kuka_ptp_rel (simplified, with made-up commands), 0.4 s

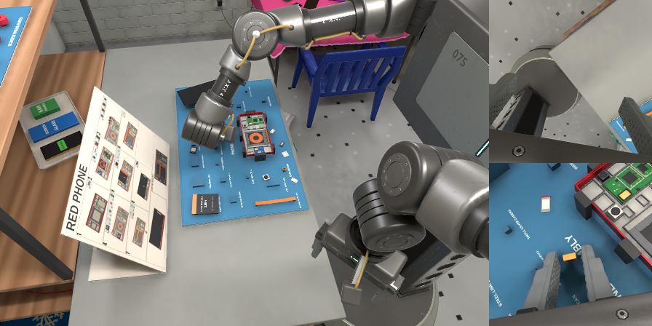R joints 87 9 -141 62 -83 17 82, 512 -370 24, -34 -55 -76, -85 52 0, 25. L joints 124 27 -117 133 -62 15 -132, 402 189 245, 0 0 -100, 59 -81 0, 110. Torso joints 753. Base. Camera 623 349 836, -14 -58 -80, -97 23 0

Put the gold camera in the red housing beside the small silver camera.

R: PTP_REL {A1 -0.03, A2 -0.07, A3 -0.04, A4 -0.12, A5 -0.05, A6 0.07, A7 -0.08}
R: GRIP(7.7)
